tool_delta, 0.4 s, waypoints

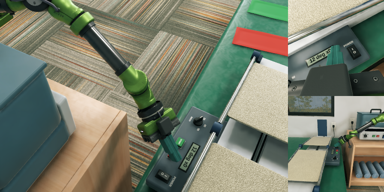R 86 688 356, 47 67 -58, -78 0 -63, 0. Camera 779, 0 77 63, 100 0 0

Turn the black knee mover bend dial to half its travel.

R487422462531513475531
